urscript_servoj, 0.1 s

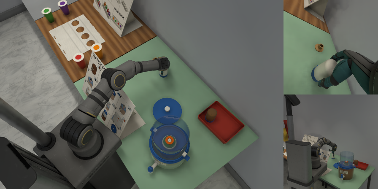R joints -12 76 -27 52 74 36 -72, 682 48 61, 0 0 -100, 89 46 0, 64, tips 13 1 104, 17 78 105, 3 77 105. Torso joints 590. Base. Camera 26 -453 1199, 33 37 -87, 65 -75 -7
servoj([-0.2014, 1.3180, -0.4775, 0.9142, 1.2964, 0.6331, -1.2515])
rq_move(51)
set_thumb([0.013, 0.001, 0.104])
set_index([0.017, 0.078, 0.105])
set_middle([0.003, 0.077, 0.105])
set_torso([0.590])
set_base([0.000, 0.000, 0.0000])

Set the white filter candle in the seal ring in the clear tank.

servoj([-0.1993, 1.3181, -0.4771, 0.9145, 1.2965, 0.6338, -1.2536])
rq_move(64)
set_thumb([0.013, 0.005, 0.104])
set_index([0.017, 0.075, 0.105])
set_middle([0.003, 0.074, 0.105])
